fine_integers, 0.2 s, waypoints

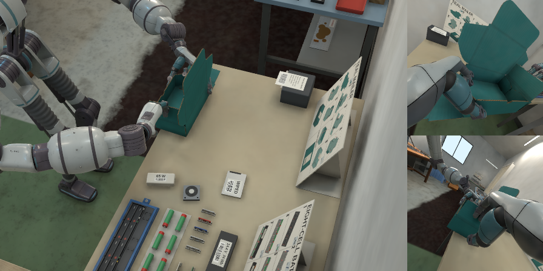R 620 -184 941, 2 43 -90, 1 90 43, 55, tips 21 20 154, 30 96 154, 6 95 154. L 616 76 868, 4 -87 -50, -100 -1 -5, 91, tips 20 3 153, 30 -52 80, 8 -164 145. Base. Camera 1212 -1196 2352, -23 57 -79, 94 34 -3
61993,-18438,94086,265,30465,6916,5511,2121,2004,15350,2965,9599,15439,602,9511,15449,61554,7551,86829,15846,-16081,9692,9078,2029,318,15286,3048,-5207,7952,759,-16393,14540,0,0,0

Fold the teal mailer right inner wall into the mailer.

62164,-18259,94142,213,30534,6773,5583,2111,2011,15349,2962,9585,15437,658,9622,15456,61601,7608,86637,16236,-15756,9739,7537,2015,-1429,15398,3051,-5215,7953,509,-14855,15339,2,12,-2
